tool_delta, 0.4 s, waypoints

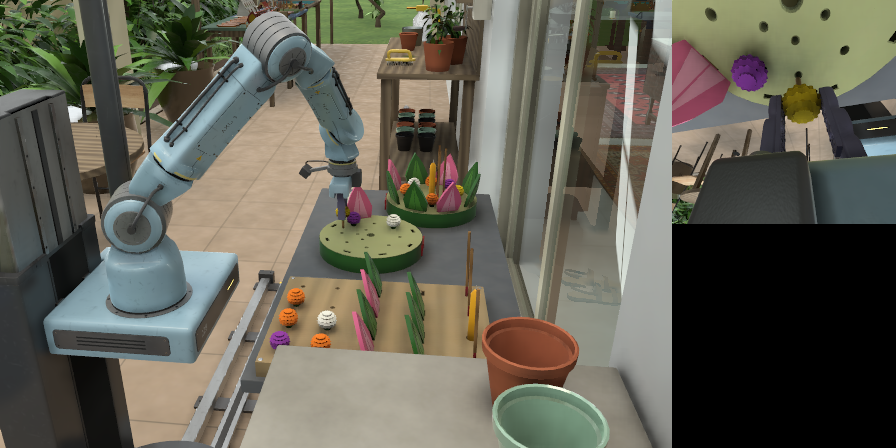R 12 564 1382, 2 100 -1, -13 -1 -99, 31. Base. Camera 629, 0 40 92, 100 1 0

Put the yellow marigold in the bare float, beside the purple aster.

R498501527501496500498 B500500500
